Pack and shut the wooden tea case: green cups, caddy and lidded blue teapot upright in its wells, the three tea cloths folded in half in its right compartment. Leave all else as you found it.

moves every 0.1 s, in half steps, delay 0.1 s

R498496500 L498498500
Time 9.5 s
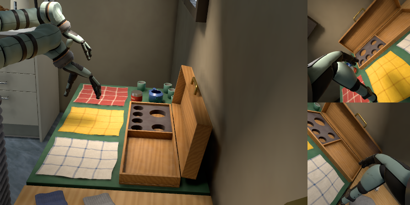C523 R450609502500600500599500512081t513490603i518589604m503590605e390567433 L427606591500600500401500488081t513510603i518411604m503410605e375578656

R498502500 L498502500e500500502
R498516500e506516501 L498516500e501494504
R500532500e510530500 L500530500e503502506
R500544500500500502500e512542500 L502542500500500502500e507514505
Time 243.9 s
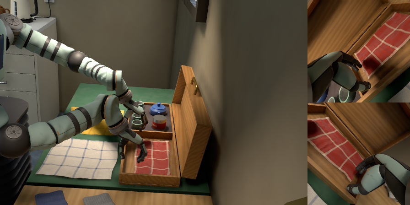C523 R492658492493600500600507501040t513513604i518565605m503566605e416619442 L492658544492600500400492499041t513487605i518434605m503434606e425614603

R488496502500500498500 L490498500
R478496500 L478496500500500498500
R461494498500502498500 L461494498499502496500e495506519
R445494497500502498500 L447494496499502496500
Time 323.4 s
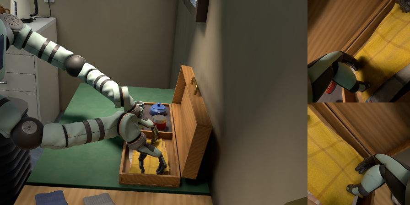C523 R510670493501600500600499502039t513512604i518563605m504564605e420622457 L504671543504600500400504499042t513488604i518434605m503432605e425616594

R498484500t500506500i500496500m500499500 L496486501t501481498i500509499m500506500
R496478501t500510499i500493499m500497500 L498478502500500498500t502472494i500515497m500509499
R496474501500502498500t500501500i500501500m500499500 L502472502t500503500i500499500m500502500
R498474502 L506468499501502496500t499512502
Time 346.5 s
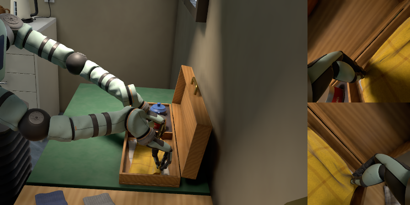C523 R518664492505600501600495501000t512530606i517542605m502541606e425616461 L515665542514599501401514499000t511461603i519459605m502457606e427610586

hold
Li501499501
Lt500501500
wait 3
Lt500500499m500501500
hold
hold
Lt500499500i500499500m500500499
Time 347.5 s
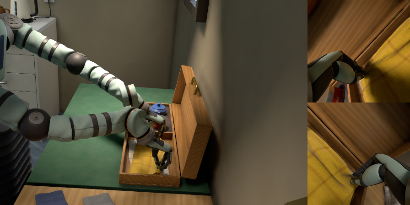C523 R518664492505600501600495501000t512530606i517542605m502541606e425616461 L515665542514599501401514499000t511462602i520460605m502458606e427610586

R496498501498500502500 Lt500499500
R496500501
R494502503500500502500 Li501498501
R494504501500500502500
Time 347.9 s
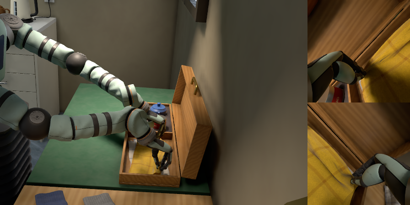C523 R518665492504600500600496501000t512530606i517542605m502541606e425616461 L515665542514599501401514499000t510462602i519461605m502458605e427610586

R494506501498500502500 L496496501
R494506501499500504500
R496504501
R496504501500500502500
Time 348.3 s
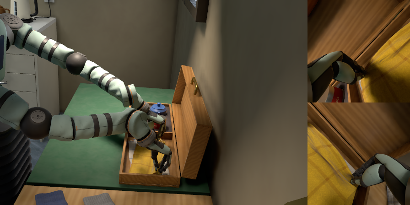C523 R518667492501600500600499501000t512530606i517542605m502541606e425616463 L515665542514599501401514499000t511461602i520459605m502457605e427610586

R494504501500500502500
hold
R496500501
hold
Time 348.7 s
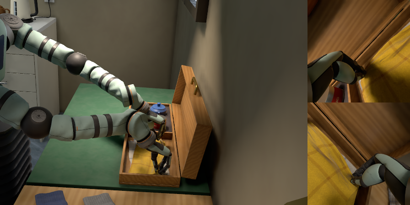C523 R517668492500600500600500502000t512530606i517542605m502541606e425616463 L515665542514599501401514499000t511461602i520459605m502457605e427610586

R496496501
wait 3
R494496499
R492496499500502502500
R492496499
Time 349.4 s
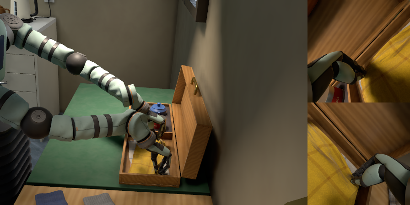C523 R517668492500600500600500501000t512530606i517542605m502541606e425616463 L515665542514599501401514499000t511461602i520459605m502457605e427610586

R490496502
R488496502
R490496500
R492496499
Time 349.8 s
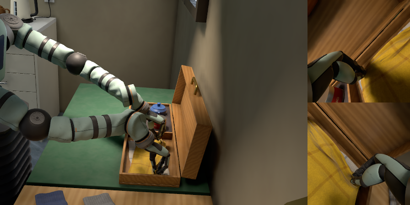C523 R515668492500600500600500501000t512530606i517542605m502541606e424617461 L515665542514599501401514499000t511461602i520459605m502457605e427610586

R492496499 Li499500500
hold
hold
hold
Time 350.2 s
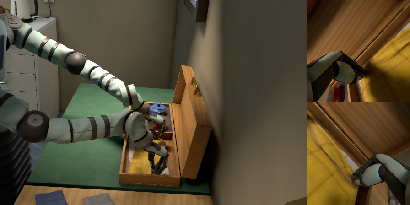C523 R515668492499600500600501501000t512530606i517542605m502541606e424618461 L515665542514599501401514499000t510461602i519459605m502457605e427610586

Rt502517494i500492497m501496497
Rt501504498i501505500m501508499
Rt501488499i501517501m500518500
Rt501483499i501523500m501519500
Rt500481499i500522498m501514499
Rt500489499i500513498m501511499 Lt499500500
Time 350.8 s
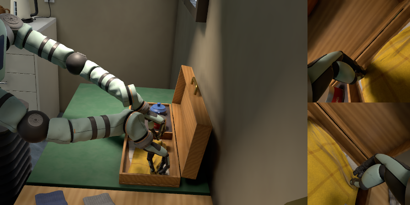C523 R515668492499600500600501501025t513520605i518557606m503558606e424618461 L515665542514599501401514499000t510461602i519459605m502457605e427610586

Rt500494500
Rt500497500i500501500m500504500
hold
Rt499500500 Lt500501500
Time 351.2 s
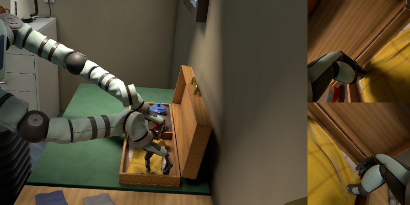C523 R515668492499600500600501501042t513512604i518566605m504566605e424618461 L515665542514599501401514499000t510461602i519459605m502457605e427610586

R496494501t500501500
R498490500
R498486500
R498482500
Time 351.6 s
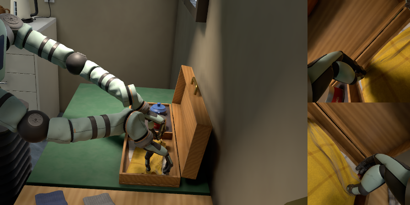C523 R515667492499600500600501501041t513512604i518566605m504566605e424617461 L515665542514599501401514499000t510461602i519459605m502457605e427610586

R496482501
R494484501
R492486501
R490490502
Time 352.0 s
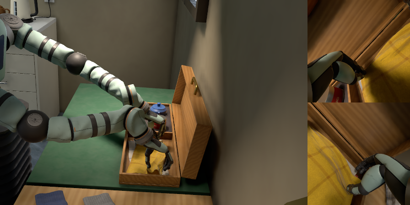C523 R514664492499600500600501501041t513513604i518566605m504566605e424617459 L515665542514599501401514499000t510461602i519459605m502457605e427610586

R492492501
hold
hold
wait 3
R496498501
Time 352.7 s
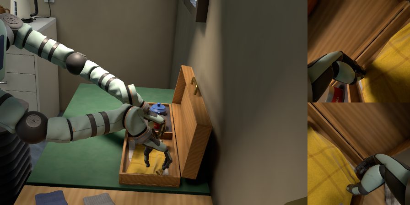C523 R514664492499600500600501501041t513513604i518566605m504566605e423617459 L515665542514599501401514499000t510461602i519459605m502457605e427610586

R496500501500500498500
R496502501499500496500
R494504503499500494500
R494506503501500492500
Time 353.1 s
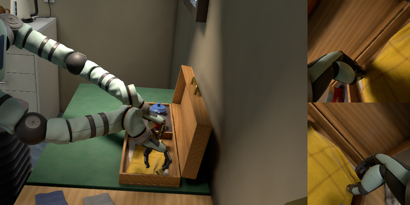C523 R514665492502600500600498501041t513513604i518566605m504566605e423619458 L515665542514599501401514499000t510461602i519459605m502457605e427610586

R494508501501498492500
R494508501499498492500
R494510501499500492500
R496508503501500492500
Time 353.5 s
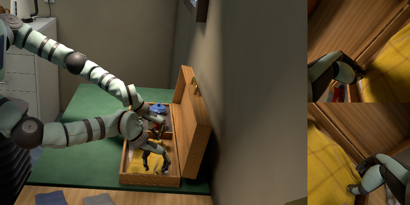C523 R513668492508600499600492501041t513513604i518566605m504566605e420622456 L515665542514599501401514499000t510461602i519459605m502457605e427610586

R496504503501500494500
R496502501499500496500
R496502501499500496500
hold
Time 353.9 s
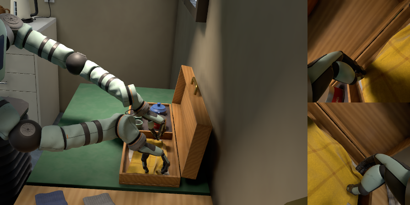C523 R513669492512599500599488501041t513513604i518566605m504566605e419623456 L515665542514599501401514499000t510461602i519459605m502457605e427610586

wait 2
Rt500503500i500498500m500498500
R500496502t500505500i500495500m500495500
R502496502
R502496500t500504500i500496500m500495500
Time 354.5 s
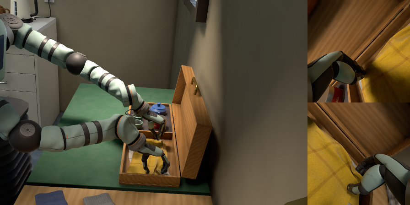C523 R514669492512599500599488501034t513516604i518562605m504562605e420623456 L515665542514599501401514499000t510461602i519459605m502457605e427610586

R500498500t500504500i500496500m500495500
R500498500i500496500m500495500
R500496502t500504500i500496500m500495500
R500496502t500504500i500496500m500495500
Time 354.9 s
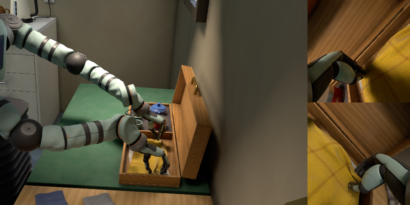C523 R514669492512599500599488501025t513520604i518558605m504556605e420623457 L515665542514599501401514499000t510461602i519459605m502457605e427610586

R502498500t500504500i500497500m500495500
R502496500t500504500i500496500m500495500
R500496500t500504500m500495500
R500496502t500504500i500496500m500495500
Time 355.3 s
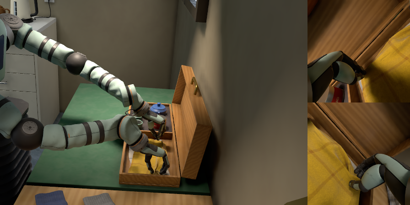C523 R515670492512599500599488501016t513524604i518553605m504551605e420622457 L515665542514599501401514499000t510461602i519459605m502457605e427610586

R502496502t500504500i500496500m500495500
Rt500504500m500495500
Rt500505500i500496500m500495500
Rt500505500i500496500m500495500
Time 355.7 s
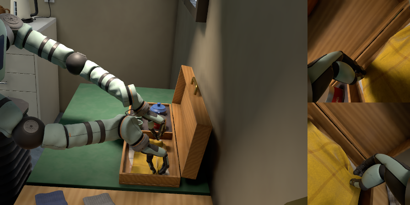C523 R516669492512599500599488501007t513528605i518550605m504545606e421622458 L515665542514599501401514499000t510461602i519459605m502457605e427610586

Rt500505500i500496500m500494500
Rt500506499i500495500m500494499
Rt499507499i500495500m500494499
Rt499504499i500494499
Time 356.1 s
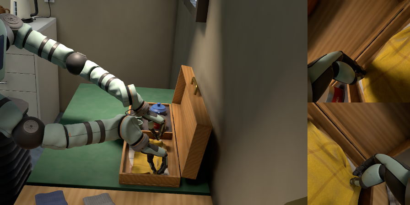C523 R516669492512599500599488501003t513529605i518546606m504542607e421622458 L515665542514599501401514499000t510461602i519459605m502457605e427610586

Ri500493499
Rt500504499i500493498
hold
Rt500509498i499497499m500496498
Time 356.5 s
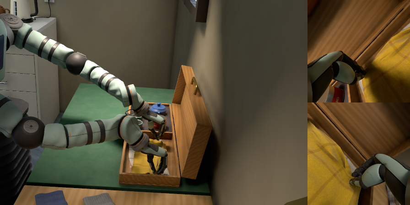C523 R516669492512599500599488501002t513527606i518542605m503541607e421622458 L515665542514599501401514499000t510461602i519459605m502457605e427610586

Rt500515496i499495498m500494497
R498498500t501520494i499492497m501493496
R502496500t501520493i499490496m501492496
R506496497
R506496497t501520493
R506496497
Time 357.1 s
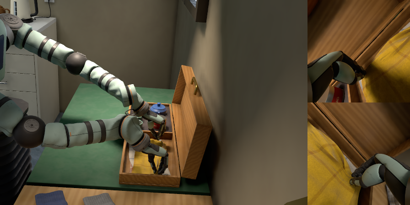C523 R517669492512599500599488501001t513528606i518541605m503541607e422621459 L515665542514599501401514499000t510461602i519459605m502457605e427610586

R506496499
R506496499
R506494499 Li500501500
R506496497
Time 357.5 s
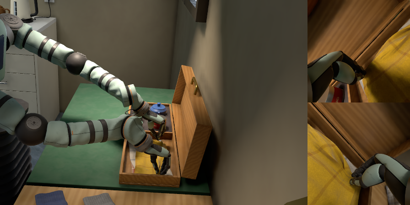C523 R519669491512599500599488501001t513528606i518541605m503541607e423619461 L515665542514599501401514499000t510461602i519459605m502457605e427610586

hold
R500496500
hold
hold
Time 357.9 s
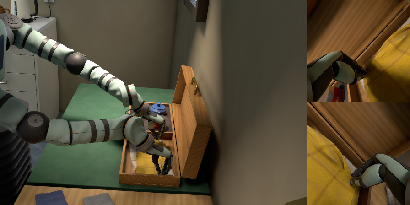C523 R520669491512599500599488501001t513528606i518541605m503541607e423619462 L515665542514599501401514499000t510462602i519460605m502457605e427610586

R494492501
R494488503
R493484505
R491478506
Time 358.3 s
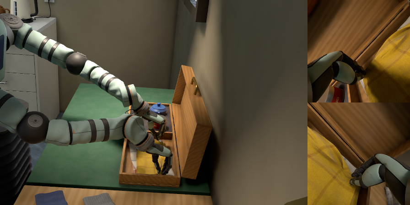C523 R520668491512599500599488501000t513528606i518541605m503541607e423619461 L515665542514599501401514499000t510462602i519460605m502457605e427610586

R489472508
R487468508
R489470506
R491476506
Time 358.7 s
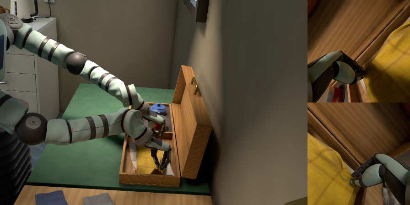C523 R518662493513599500599487501000t513528606i518541605m503541607e423619458 L515665542514599501401514499000t510462602i519460605m502457605e427610586

R493482505502500502500
R494488503
R496492503500500500500
hold
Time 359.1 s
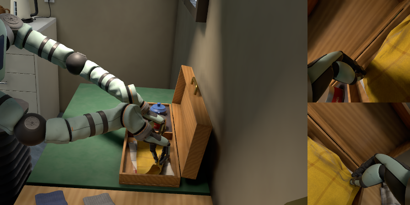C523 R517659493512599501599488501000t513528606i518541605m503541607e423618458 L515665542514599501401514499000t510462602i519460605m502457605e427610586

hold
hold
R494494501
R490490502 Lm501501500
R485486505
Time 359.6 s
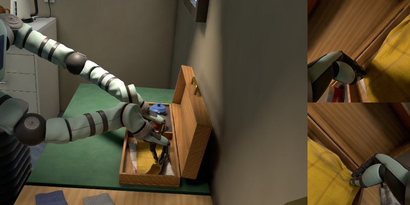C523 R517659493512599500599488501000t513528606i518541605m503541607e422619457 L515665542514599501401514499000t510462602i519460605m502457605e427610586

R479480505e498498488
R477476506
R475476508
R473476508
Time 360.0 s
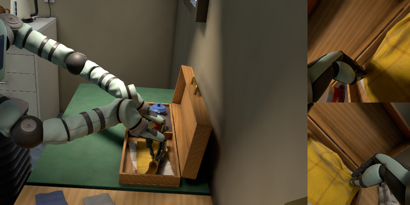C523 R513655495512599500599488501000t513528606i518541605m503541607e421619453 L515665542514599501401514499000t510462602i519459605m503457606e427610586

R473474506
R475476506
R479480507
R485486505 Lm500501500
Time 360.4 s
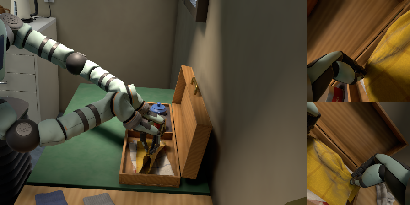C523 R507651496512599501599488501000t513528606i518541605m503541607e419620451 L515665542514599501401514499000t510462602i519459605m503457606e427610586

R490490504
hold
hold
R496496501
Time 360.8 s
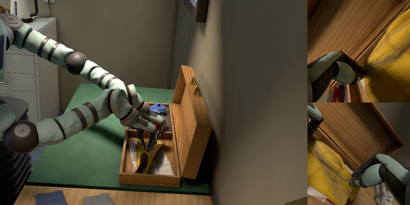C523 R506650496512599500599488501000t513528606i518541605m503541607e419621450 L515665542514599501401514499000t510462602i519459605m503458606e427610586

hold
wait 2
R498494500 L496494503t500501500i500499501m499499500
R496492501500500498500 L496490501t499510501i502492502m499491501
R494490501 L496486501t499523502i502481503m499480502
